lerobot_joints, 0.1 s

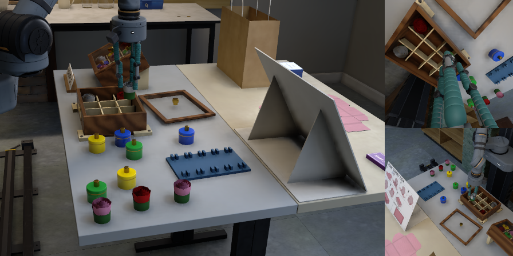R joints 37 -80 36 97 -15 55 -62, 472 173 933, 0 0 -100, 100 1 0, 38. Torso joints 773. Base. Camera 231 -1197 1435, 28 86 -42, 96 -29 5
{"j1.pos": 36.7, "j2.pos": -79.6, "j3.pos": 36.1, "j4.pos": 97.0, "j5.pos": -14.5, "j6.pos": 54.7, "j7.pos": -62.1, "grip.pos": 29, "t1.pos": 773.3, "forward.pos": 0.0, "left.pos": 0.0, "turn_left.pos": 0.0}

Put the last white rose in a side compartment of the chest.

{"j1.pos": 36.9, "j2.pos": -79.9, "j3.pos": 36.0, "j4.pos": 97.3, "j5.pos": -14.3, "j6.pos": 54.4, "j7.pos": -62.1, "grip.pos": 28, "t1.pos": 773.3, "forward.pos": 0.0, "left.pos": 0.0, "turn_left.pos": 0.0}
